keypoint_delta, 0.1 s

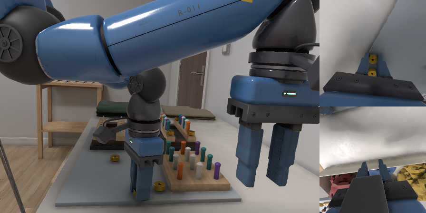R 141 129 280, 0 100 0, 98 0 18, 35. L -23 261 448, 0 100 0, -44 0 90, 24. Base. Camera 1067, 1 18 98, 100 -7 0

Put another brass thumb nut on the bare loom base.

R498500509 L499497500510500479489500522 B500500500
